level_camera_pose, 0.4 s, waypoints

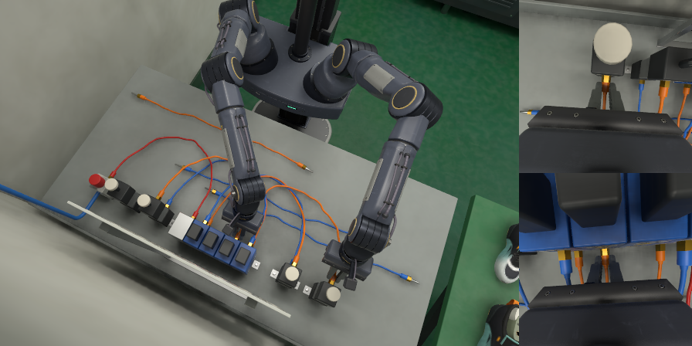R -61 1011 174, -17 92 -35, -90 0 43, 13. L 205 923 46, -16 92 -35, -90 0 43, 13. Base. Camera 1060, 0 94 35, 100 0 0
R485753293483592465410500543013 L551731262484592465410500543013 B500500500

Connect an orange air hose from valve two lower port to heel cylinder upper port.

R485753294483592465410500543026 L551731262483592465410500543026
